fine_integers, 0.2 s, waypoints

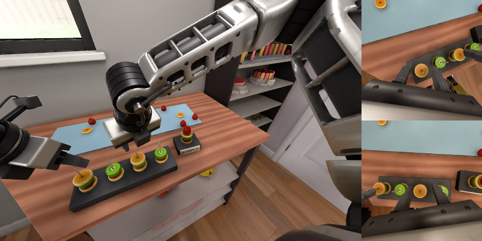R 399 3 128, 40 12 -91, 32 -95 1, 50. L 389 159 127, 36 -21 -91, -50 -87 0, 50. Base. Camera 121 -30 388, 75 -28 -59, -35 -94 0
39932,333,12811,-29724,-4872,-6592,5043,38891,15947,12674,28626,-7581,6294,5035,0,0,0

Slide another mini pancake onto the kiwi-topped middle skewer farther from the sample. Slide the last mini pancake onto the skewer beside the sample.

43160,-2707,13963,-29948,-4091,-6636,5043,42496,16807,13964,29094,-6355,6394,5035,-2,-1,-1
